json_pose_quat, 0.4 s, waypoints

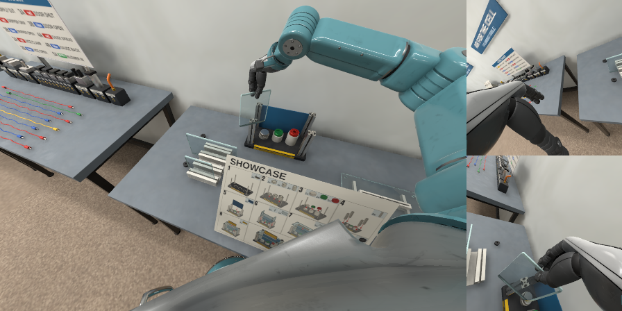R 570 -270 1100, 4 1 -100, 100 2 4, 0, tips 15 40 125, 24 55 125, 7 54 126. L 423 377 1213, 0 0 -100, -100 0 0, 96, tips 15 12 123, 21 -106 124, 4 -106 125. Base. Head -20 52. Camera 127 -26 1390, 58 -21 -79, -34 -94 0
{"right": {"position": [0.570, -0.270, 1.100], "rotation": [0.011, 0.698, 0.716, 0.018], "gripper": 0.000, "thumb": [0.015, 0.040, 0.125], "index": [0.024, 0.055, 0.125], "middle": [0.007, 0.054, 0.126]}, "left": {"position": [0.423, 0.377, 1.213], "rotation": [0.002, 0.707, -0.707, 0.001], "gripper": 0.096, "thumb": [0.015, 0.012, 0.123], "index": [0.021, -0.106, 0.124], "middle": [0.004, -0.106, 0.125]}, "base": [0.000, 0.000, 0.000], "head": [-0.347, 0.906]}

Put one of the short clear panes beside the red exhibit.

{"right": {"position": [0.551, -0.407, 1.116], "rotation": [0.003, 0.516, 0.857, 0.018], "thumb": [0.017, 0.059, 0.117], "index": [0.022, 0.047, 0.122], "middle": [0.006, 0.044, 0.121]}, "left": {"rotation": [0.001, 0.707, -0.707, 0.000]}}
